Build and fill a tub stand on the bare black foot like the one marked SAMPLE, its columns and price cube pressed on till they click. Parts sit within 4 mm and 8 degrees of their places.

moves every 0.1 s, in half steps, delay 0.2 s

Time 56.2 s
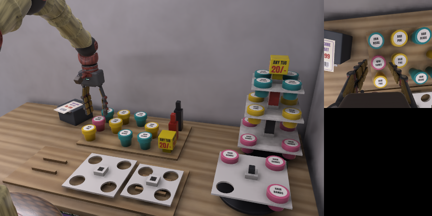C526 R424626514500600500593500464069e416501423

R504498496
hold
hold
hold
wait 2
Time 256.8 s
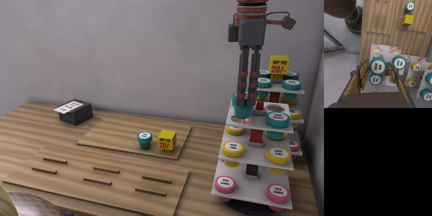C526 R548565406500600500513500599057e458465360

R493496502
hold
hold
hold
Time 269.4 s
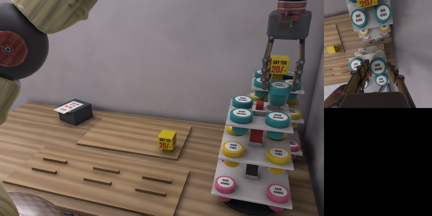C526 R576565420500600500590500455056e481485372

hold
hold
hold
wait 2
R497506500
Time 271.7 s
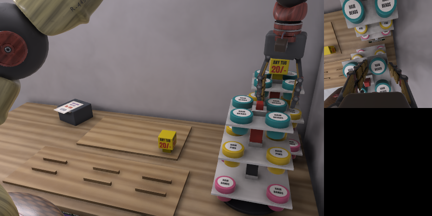C526 R576577421500600500589500455069e483487372

R494460500
R486448506
R471450514
R444462533500498500500
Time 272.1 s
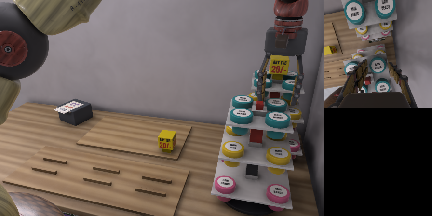C526 R575573421500600500589500455069e481486372

R419480548500496500500
R405498557500494500500
R404508558500494500500
R407514558500494500500
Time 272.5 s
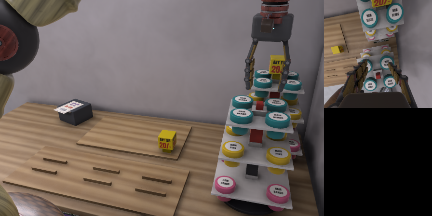C526 R563567429500600500590500457069e471478374

R408520556500494500500
R408522556501494501500
R407524558501494501500
R407524558501494501500
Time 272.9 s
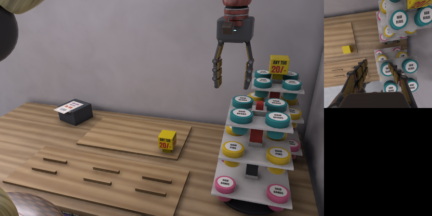C526 R544571441501600500592499461069e461474377

R407528558501494501500
R410536555501494501500
R414544553500494500500
R421556549499494501500
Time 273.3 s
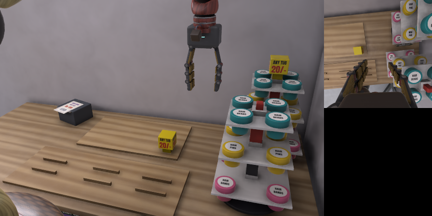C526 R525577453501600500594499465069e453472382

R426566546501496501500
R436578539501496501500
R444584533
R457594525
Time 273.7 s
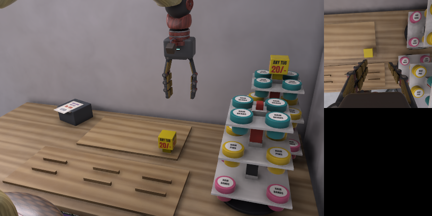C526 R508591464501600500595499468069e449476389

R471596519
R482588510
R490574505
R494552500503498500500
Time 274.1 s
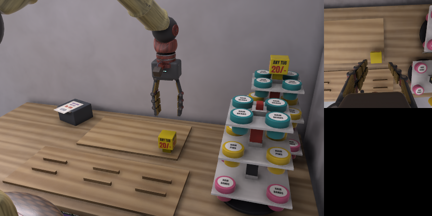C526 R500611469500600499595499469069e450483397

R499532499
R501510499
R500500497
hold
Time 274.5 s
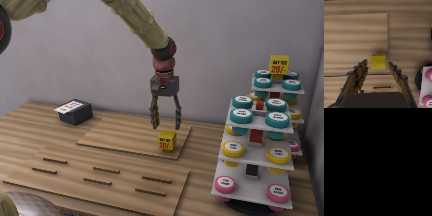C526 R499621470500600500595500470069e452487399

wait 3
R503498497
hold
hold
R500496497
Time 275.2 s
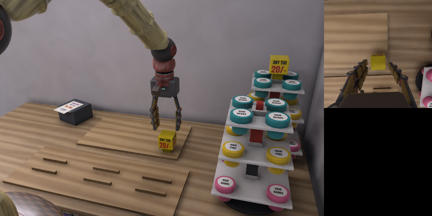C526 R499622470500600500595500470069e452487399

hold
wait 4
R499512499
R497528497
R498540496
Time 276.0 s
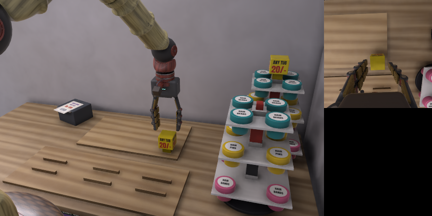C526 R499622470500600500595500470069e452487400

R500540497
R500532497
R499520499500500500477
R499510499
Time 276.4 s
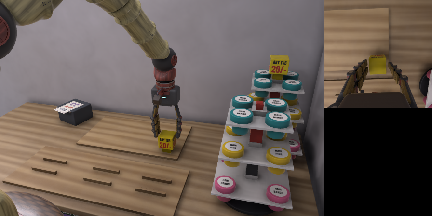C526 R499631469500600500595500470069e454492402

hold
R500498497
hold
hold
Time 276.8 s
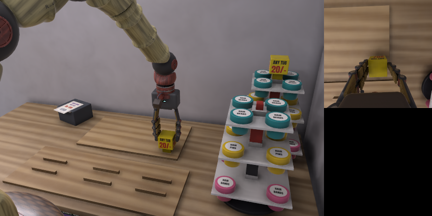C526 R499633470500600500595500470056e455493403

hold
hold
hold
hold
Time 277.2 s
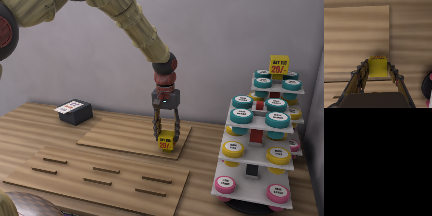C526 R499633469500600500595500470055e455493403

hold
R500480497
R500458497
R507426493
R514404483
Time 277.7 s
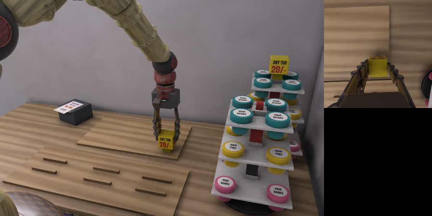C526 R499629469500600500595500470055e454491402

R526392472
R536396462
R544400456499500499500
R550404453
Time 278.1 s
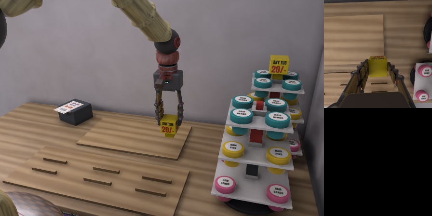C526 R504609465500600501595500470056e451481393

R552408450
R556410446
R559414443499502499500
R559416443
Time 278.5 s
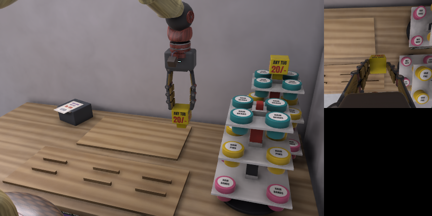C526 R515590455501600500595499470055e451473383

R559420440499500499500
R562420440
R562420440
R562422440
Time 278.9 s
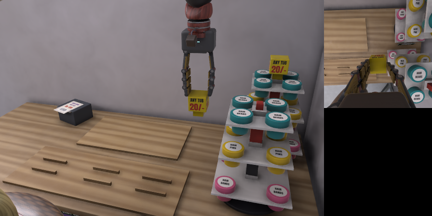C526 R528574443501600500595499470055e453469375

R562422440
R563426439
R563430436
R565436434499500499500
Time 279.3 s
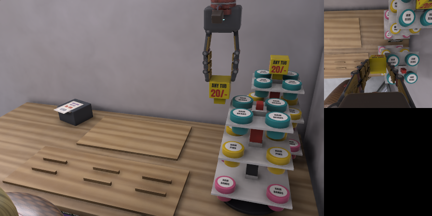C526 R542558431501600500595499470055e457468369

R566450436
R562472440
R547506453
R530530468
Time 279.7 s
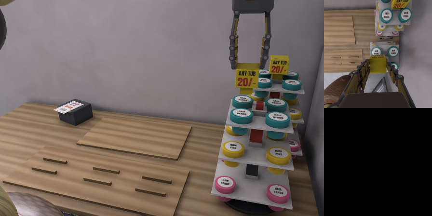C526 R557548418501600500595499470055e464469365

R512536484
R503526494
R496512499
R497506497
